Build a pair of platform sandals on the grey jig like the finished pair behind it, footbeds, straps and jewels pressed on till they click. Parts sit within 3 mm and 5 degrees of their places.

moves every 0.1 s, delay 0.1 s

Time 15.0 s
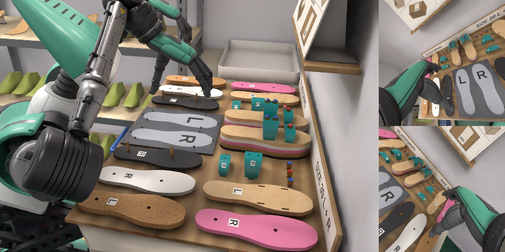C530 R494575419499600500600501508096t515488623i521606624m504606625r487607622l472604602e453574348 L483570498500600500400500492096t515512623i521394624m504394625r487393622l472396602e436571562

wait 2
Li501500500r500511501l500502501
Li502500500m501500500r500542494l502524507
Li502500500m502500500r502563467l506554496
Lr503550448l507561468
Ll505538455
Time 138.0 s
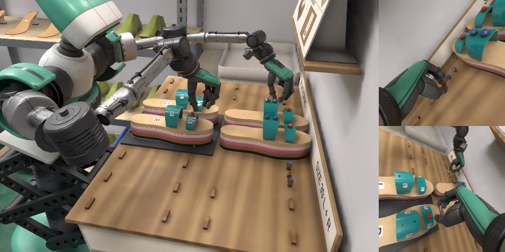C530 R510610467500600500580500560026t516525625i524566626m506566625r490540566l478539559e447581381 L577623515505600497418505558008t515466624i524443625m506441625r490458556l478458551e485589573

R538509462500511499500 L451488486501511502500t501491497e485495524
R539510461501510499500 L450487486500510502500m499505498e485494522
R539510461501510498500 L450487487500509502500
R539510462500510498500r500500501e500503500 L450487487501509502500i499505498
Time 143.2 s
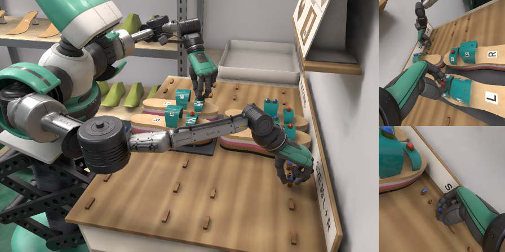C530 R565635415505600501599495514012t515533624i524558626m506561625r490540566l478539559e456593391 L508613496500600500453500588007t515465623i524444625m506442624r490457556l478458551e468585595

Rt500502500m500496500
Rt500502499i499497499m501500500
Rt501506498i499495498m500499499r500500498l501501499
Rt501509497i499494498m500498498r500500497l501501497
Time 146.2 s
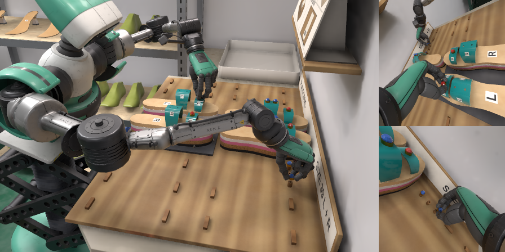C530 R565632415505600501599495514007t515535624i524556626m506559624r490543556l478542551e457592391 L508613496500600500453500588007t514465624i524443626m506441625r490457556l478458551e468585595

L501501499
L501501499
hold
L501502500
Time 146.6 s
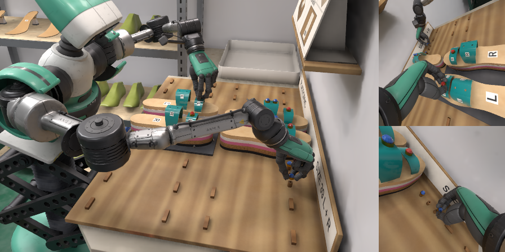C530 R565632415505600501599495514007t515535624i524556626m506559624r490543556l478542551e457592391 L508613496500600500453500588007t514465624i524444625m506442625r490457556l478458551e468585595

hold
L500502501
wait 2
L500499500
L500497501
L499496502t501493498i499504499m501503499
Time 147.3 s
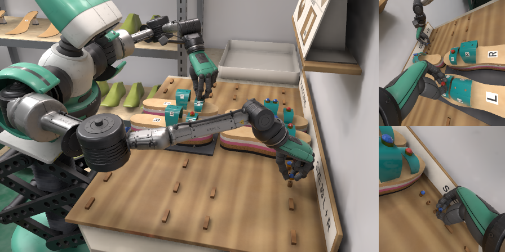C530 R565632415505600501599495514007t515535624i524556626m506559624r490543556l478542551e457592391 L508613496500600500453500588007t514465624i524444625m506442625r490457556l478458551e469585594

L498496503t501494499i499503499
L497497502
R499499500 Lt501494498
Rt501510497i498493498m500496499 Lt502493498
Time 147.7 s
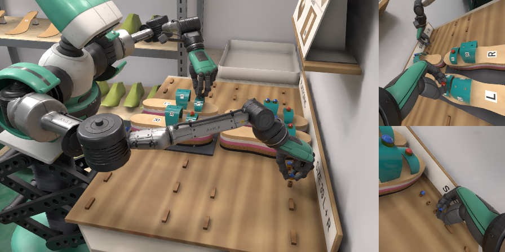C530 R565632415505600501599495514007t515535624i524556626m506559624r490543556l478542551e457592391 L508612497500600500453500588008t514466624i523444626m507442625r490457556l478458551e468585595

hold
hold
L500501501
hold
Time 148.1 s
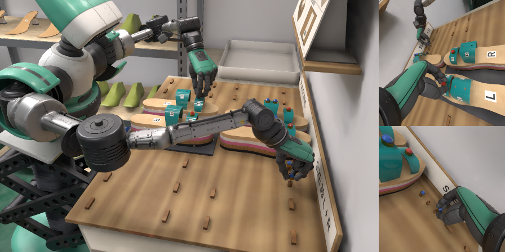C530 R565632415505600501599495514007t515535624i524556626m506559625r490543556l478542551e456592391 L508612497500600500453500588008t515466624i523444626m507442625r490457556l478458551e468585595

L501502500
L500503500
L500504500
L500503500
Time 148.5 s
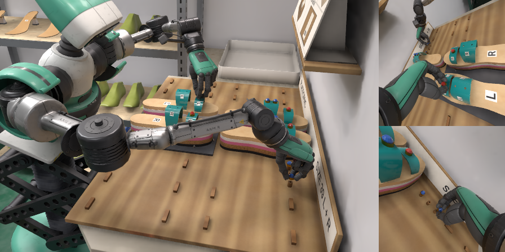C530 R565632415505600501599495514007t515535624i524556626m506559625r490543556l478542551e457592391 L508613497500600500453500588008t515466624i523444626m507442625r490457556l478458551e468586595

L500503500t501491497i499504498
Lt501490497i499505498m499504499
hold
Lm500504498
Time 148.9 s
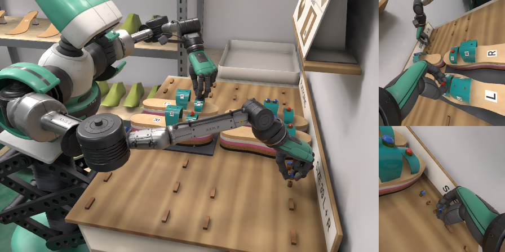C530 R565632415505600501599495514007t515535624i524556626m506559625r490543556l478542551e457592391 L508613497500600500453500588008t515466624i523444625m506442625r490457556l478458551e468586595

hold
hold
L500501500
L501500499
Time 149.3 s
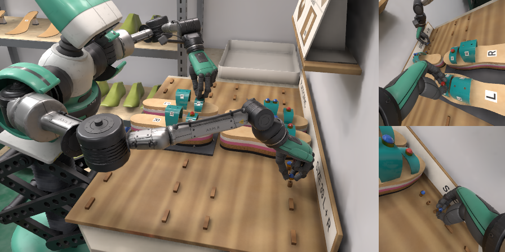C530 R565632415505600501599495514007t515535624i524556626m506559625r490543556l478542551e457592391 L508613497500600500453500588008t515466624i523444625m506442624r490457556l478458551e468586595

L501500498
L501500498
L501501498
hold
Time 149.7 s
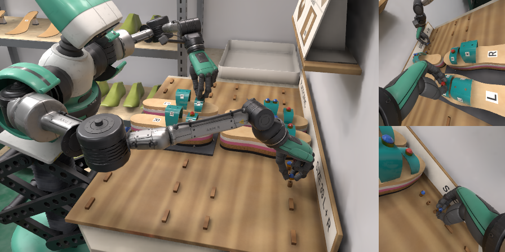C530 R565632415505600501599495514007t515535624i524556626m506559625r490543556l478542551e457592391 L508613496500600500453500588008t515466624i523444625m507442624r490457556l478458551e468586595

L500501498
hold
L500502499
hold
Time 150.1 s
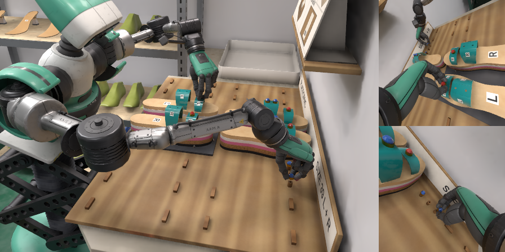C530 R565632415505600501599495514007t515535624i524556626m506559625r490543556l478542551e457592391 L509613496500600500453500588008t515466624i523444625m507442624r490457556l478458551e469586594

L500501501
hold
hold
hold
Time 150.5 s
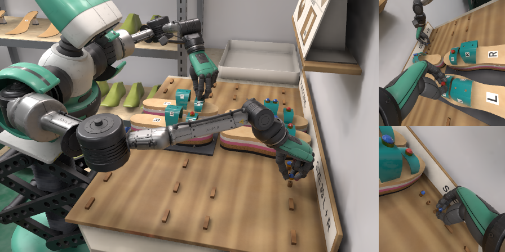C530 R565632415505600501599495514007t515535624i524556626m506559625r490543556l478542551e457592391 L508613496500600500453500588008t515465624i523444625m507442624r490457556l478458551e469586594

L500499501
L499498501
L499498502
L498499503
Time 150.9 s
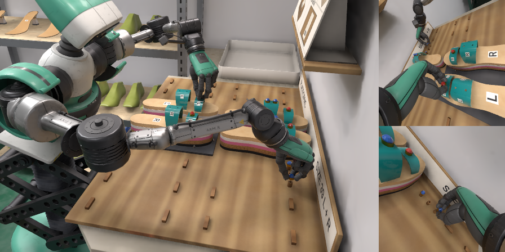C530 R565632415505600501599495514007t515535624i524556626m506559625r490543556l478542551e457592391 L508613496500600500453500588008t515465624i523444625m507442624r490457556l478458551e469586594

L498500502
L499501501
L500501500
L500501499
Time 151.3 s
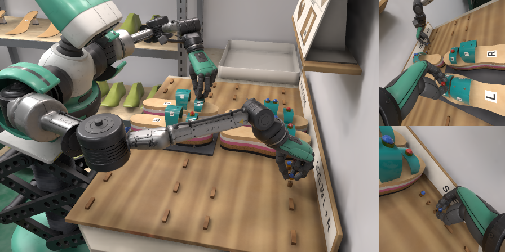C530 R565632415505600501599495514007t515535624i524556626m506559625r490543556l478542551e457592391 L508613497500600500453500588008t515465624i523444625m507442624r490457556l478458551e468586595

L501501498
L501501498
L501502498
L501502498
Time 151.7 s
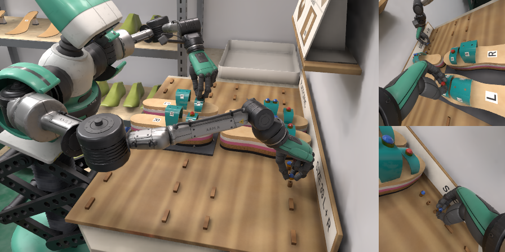C530 R565632415505600501599495514007t515535624i524556626m506559625r490543556l478542551e457592391 L508613496500600500453500588008t515465624i523444625m507442624r490457556l478458551e468586595

hold
L501502498
L500502499
hold
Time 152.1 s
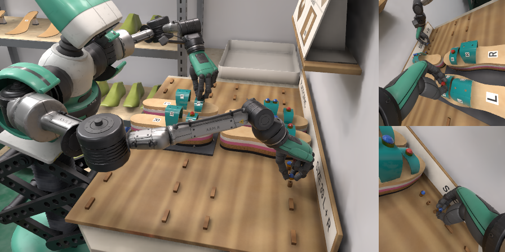C530 R565632415505600501599495514007t515535624i524556626m506559625r490543556l478542551e457592391 L508613496500600500453500588008t515466624i523444625m507442624r490457556l478458551e469586594

hold
L500502500
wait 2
L500501500t501495499i500502500m500502500
L499500501t501500500i500501500m500501500
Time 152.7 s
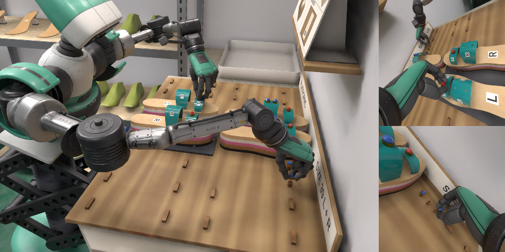C530 R565632415505600501599495514007t515535624i524556626m506559625r490543556l478542551e457592391 L508613496500600500453500588008t514466624i523444625m507442624r490457556l478458551e469586594

Lt500501500i500499500m500499500
Lt500502500i500498499m500499499
L500497500t500503500m500498500
L500493500t500504500i500497500m500497500e500494499
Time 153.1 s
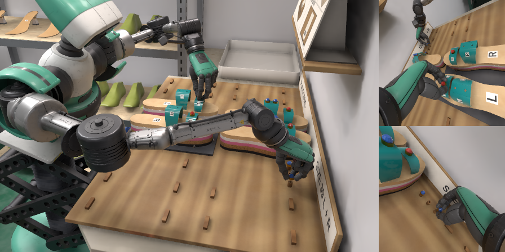C530 R565632415505600501599495514007t515535624i524556626m506559625r490543556l478542551e457592391 L508613496500600500453500588010t515467624i524442625m507440625r490457556l478458551e469586594

L501488498m500497500
L503487495t500501500i500496500r500501504l500502502
L505492491l501502503
L506500490i500497500r500503504l501502506
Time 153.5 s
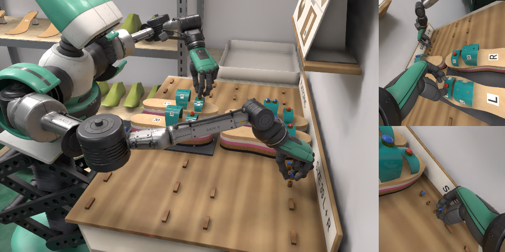C530 R565632415505600501599495514007t515535624i524556626m506559625r490543556l478542551e457592391 L509609495500600500453500588017t514470624i524439625m507437625r490458557l478459552e470584593

L504506493r500501505
L501508497r500501505
L500508500r500500504l500500502
L499510501m500499501l500500502
